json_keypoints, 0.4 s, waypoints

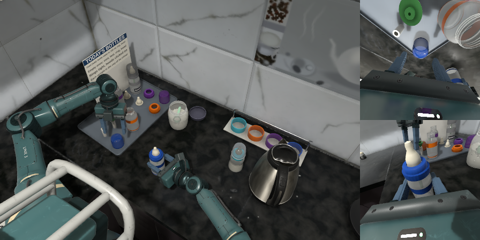R 435 233 69, 0 97 -26, 100 1 0, 52. L 409 447 87, -19 -17 -97, 63 -78 1, 66. Base. Camera 88 -248 998, 45 45 -77, 69 -72 -2
{"right": {"points": [435.4, 116.7, 100.7, 398.6, 232.3, 69.2, 470.9, 232.7, 69.3]}, "left": {"points": [432.5, 467.6, 203.3, 436.3, 413.9, 87.7, 382.1, 481.0, 87.0]}, "base": [0.0, 0.0, 0.000]}

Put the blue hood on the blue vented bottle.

{"right": {"points": [435.4, 116.8, 100.9, 401.9, 232.5, 69.5, 467.7, 232.8, 69.4]}, "left": {"points": [429.7, 464.2, 171.8, 433.5, 410.6, 56.1, 379.3, 477.8, 55.4]}, "base": [-0.1, 0.0, 0.000]}
